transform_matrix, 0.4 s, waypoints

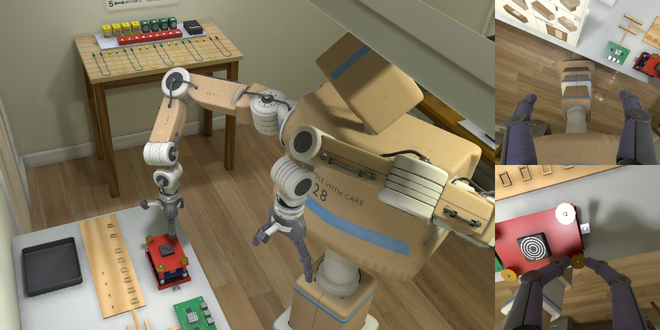R 203 -493 915, -1 0 -100, -64 -77 0, 19, tips 0 -18 146, 0 18 147. L 284 -21 1233, 0 0 -100, 0 -100 0, 126, tips 0 75 146, 0 -74 147. Base. Camera 925 390 2095, -60 -50 -62, -66 75 5
right matrix: 0.771 -0.636 -0.006 0.203 -0.636 -0.771 0.001 -0.493 -0.005 0.003 -1.000 0.915; gripper: 0.019; thumb: 0.000 -0.018 0.146; index: 0.000 0.018 0.147
left matrix: 1.000 0.000 -0.002 0.284 0.000 -1.000 0.002 -0.021 -0.002 -0.002 -1.000 1.233; gripper: 0.126; thumb: 0.000 0.075 0.146; index: 0.000 -0.074 0.147
base: 0.000 0.000 0.000

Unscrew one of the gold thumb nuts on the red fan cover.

right matrix: 0.995 -0.098 -0.002 0.203 -0.098 -0.995 0.001 -0.493 -0.002 -0.001 -1.000 0.915; gripper: 0.005; thumb: 0.000 -0.008 0.142; index: 0.000 0.002 0.141
left matrix: 1.000 0.000 -0.001 0.283 0.000 -1.000 0.001 -0.021 -0.001 -0.001 -1.000 1.233
